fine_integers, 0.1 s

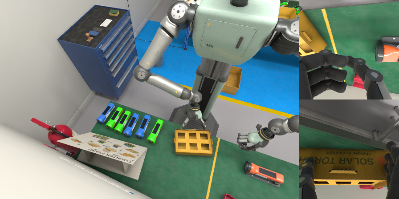R 340 12 847, 45 22 -87, -50 87 -4, 126, tips 0 -75 145, 23 74 147, 0 74 147, -23 74 147. L 382 303 944, 25 -21 -94, 12 98 -19, 0, tips 0 1 145, 23 -11 109, 0 -11 108, -23 -10 108. Base. Camera 808 4 1872, -45 -30 -84, -45 89 -8
34032,1243,84728,-6909,25311,1346,12610,0,-7538,14538,2303,7364,14651,0,7353,14666,-2303,7411,14655,38195,30289,94424,1346,28561,-2920,0,0,59,14509,2303,-1133,10856,0,-1144,10825,-2303,-1049,10792,0,0,0

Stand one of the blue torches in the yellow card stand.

36622,779,84766,-8021,25029,1642,12610,0,-7516,14574,2303,7293,14690,0,7314,14701,-2303,7361,14675,38225,30240,94397,1337,28563,-2920,25,0,12,14553,2303,-1139,10808,0,-1144,10824,-2303,-1064,10808,-2,2,0
